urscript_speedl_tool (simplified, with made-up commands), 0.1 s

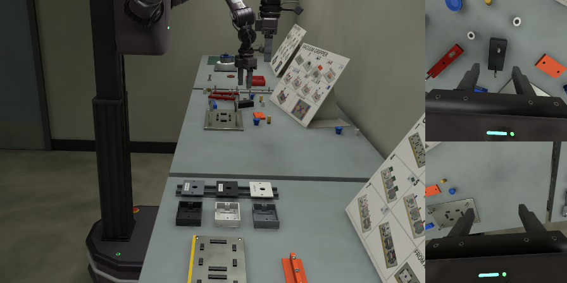R 180 234 1389, 0 100 0, -12 0 -99, 79. L 148 438 1852, 0 100 0, 48 0 -88, 58. Base. Camera 1390, 1 36 93, 100 -2 0

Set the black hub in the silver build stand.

right: speedl(in_tool([0.000, 0.000, 0.000, 0.00, 0.00, 0.00]), a=5)
right: rq_move(72)
left: speedl(in_tool([0.000, 0.000, 0.000, 0.00, 0.00, 0.00]), a=5)
left: rq_move(121)
set_base([0.000, 0.000, 0.00])
